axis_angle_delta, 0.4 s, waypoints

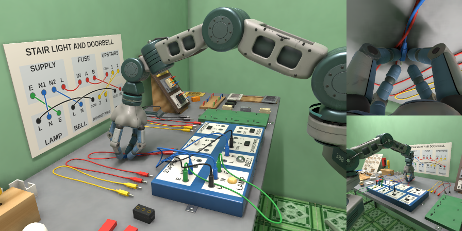R 686 -300 24, 23 5 -97, 56 81 17, 24, tips 0 -21 157, 22 0 158, 0 22 157, -22 0 158. Base. Camera 651 449 396, -16 -93 -33, -98 18 -5

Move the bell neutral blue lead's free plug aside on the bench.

position: 0.0 -0.3 0.0; rotation: 0.00 0.01 -1.00 6.3; gripper: 1.5; thumb: 0.0 0.5 0.0; index: -0.6 0.0 0.0; middle: 0.0 -0.5 0.0; ring: 0.5 0.0 0.0
base: 0.0 0.0 0.1
